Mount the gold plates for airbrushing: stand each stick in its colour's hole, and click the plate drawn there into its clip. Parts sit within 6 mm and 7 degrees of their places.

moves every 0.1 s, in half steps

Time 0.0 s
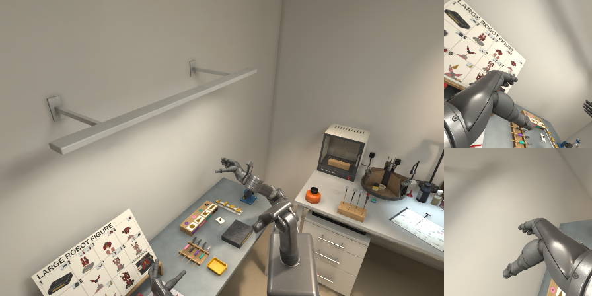C529 R498694554403504525525500597096t515488623i521606624m504606625r487607622l472604602e580748552 L449734428524506597595520475096t515512623i521394624m504394625r487393622l472396602e506796349

R500498498 L500498498
R503492496e494502499 L502492498e499492496
R505478497e482502495 L505478497e500476486
R507460497502500502500e473496492 L505460497502500502500e503454478
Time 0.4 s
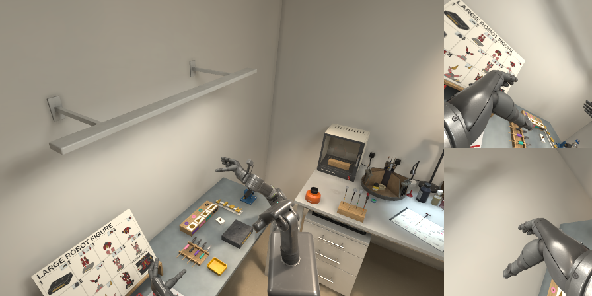C529 R499691554403504525525500597096t515488623i521606624m504606625r487607622l472604602e579748552 L450731428524506597595520475096t515512623i521394624m504394625r487393622l472396602e506794348

R507446497e465486489 L505446497e503438476
R505438497e459476488 L503440496e501432480
R503442496e458476486 L501444496e502434486
R501450496e462480482 L500450498e505440491
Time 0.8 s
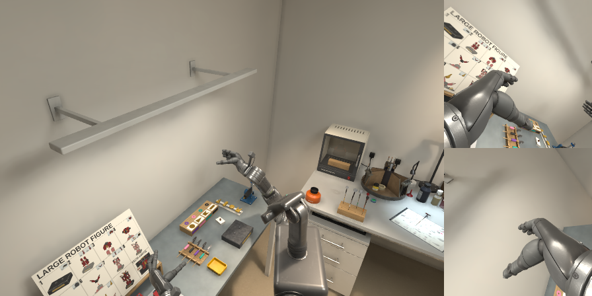C529 R500681554403503525525500597096t515488623i521606624m504606625r487607622l472604602e571744550 L450721428524505597595521475096t515512623i521394624m504394625r487393622l472396602e506781344

R498458498e465484479 L500458498e509444491
R498454498e461484476 L500456498e507444491
R498452498e457482474 L500454498e505444493
R498454498e456484471 L498456498e505446493
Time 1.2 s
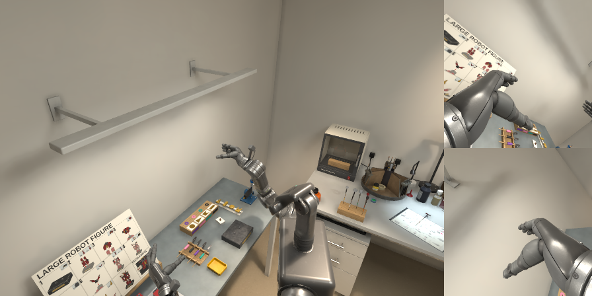C529 R499671554403503525525500597096t515488623i521606624m504606625r487607622l472604602e563740546 L450711428524505597595521475096t515512623i521394624m504394625r487393622l472396602e508770342

R498458498e456486467 L498460498e507448493
R498460498e449488460 L498462498e507448493
R498466498e444494451 L498468498e511452494
R496478497e443504445 L498480498498500498500e511462492
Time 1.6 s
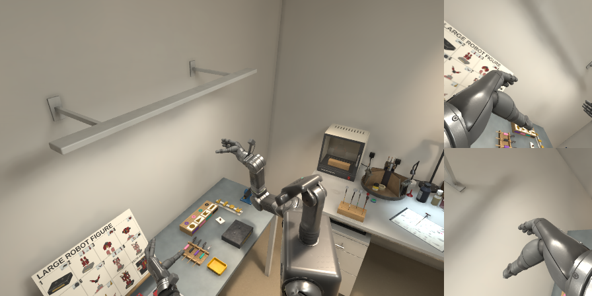C529 R499664554403503525525500597096t515488623i521606624m504606625r487607622l472604602e554738538 L450704428524505597595521475096t515512623i521394624m504394625r487393622l472396602e509760341

R498490498500500500500e454510455 Le507480493
Re473506476 L500500498
hold
R502496498 L502496498
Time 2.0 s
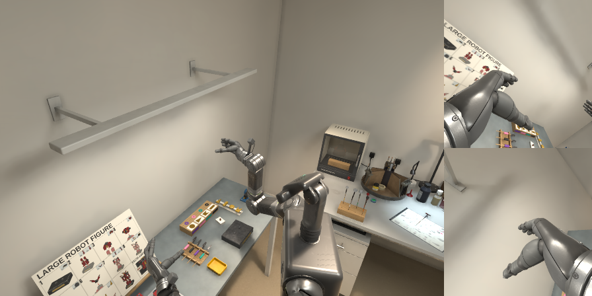C529 R498664554403503525525500597096t515488623i521606624m504606625r487607622l472604602e548740532 L449704428524506597595519475096t515512623i521394624m504394625r487393622l472396602e510757340

hold
hold
B501495495
B503485485
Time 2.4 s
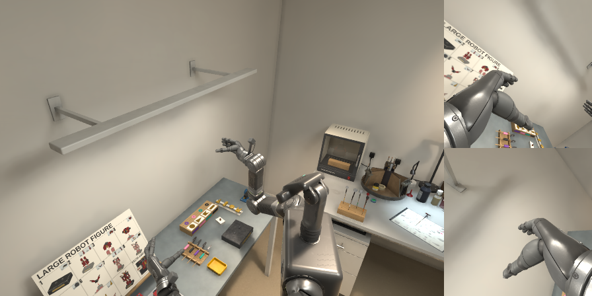C529 R500664555403503526526499597096t515488623i521606624m504606625r487607622l472604602e548740533 L449704430525506597595520474096t515512623i521394624m504394625r487393622l472396602e510757341

B505473474
R502504512498500500500 B507462464
B509454456
B510447450
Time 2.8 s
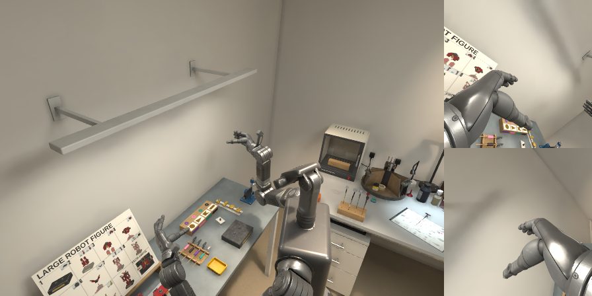C529 R517664582407504537537500593096t515488623i521606624m504606625r487607622l472604602e561740551 L453704463536506593591519463096t515512623i521394624m504394625r487393622l472396602e502757364

B509443446
B509442445
B509443444
B509446448
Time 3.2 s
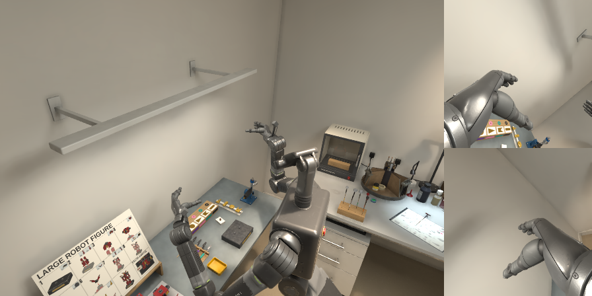C529 R547664615415504552552500585096t515488623i521606624m504606625r487607622l472604602e585740577 L464704509551506586584519449096t515512623i521394624m504394625r487393622l472396602e496757402

R501496496 B508452454
L499498494502500500500 B508459461
B506469470
B504481481
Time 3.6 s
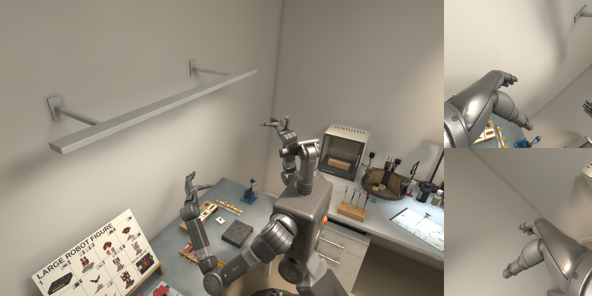C529 R570665634421504561561500579096t515488623i521606624m504606625r487607622l472604602e605739593 L475704537560506580577520440096t515512623i521394624m504394625r487393622l472396602e496757430

B502492491
hold
hold
hold
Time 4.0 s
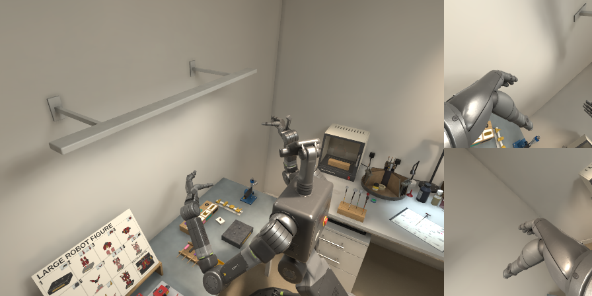C529 R570664633421503562562500579096t515488623i521606624m504606625r487607622l472604602e607739595 L475704537561505579577520439096t515512623i521394624m504394625r487393622l472396602e496757433

hold
hold
hold
hold
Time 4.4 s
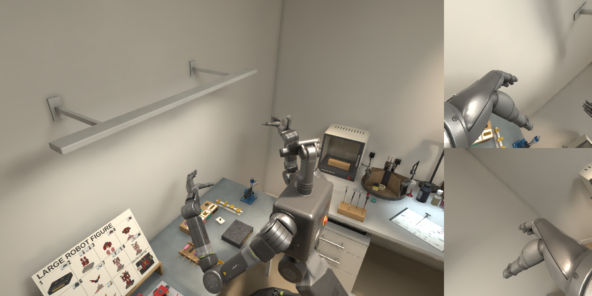C529 R571664634421504562562500579096t515488623i521606624m504606625r487607622l472604602e608740595 L476704539561506579577520439096t515512623i521394624m504394625r487393622l472396602e496757433

hold
hold
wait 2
Lr500501500
Li501500500m501500500r500518501l500505503
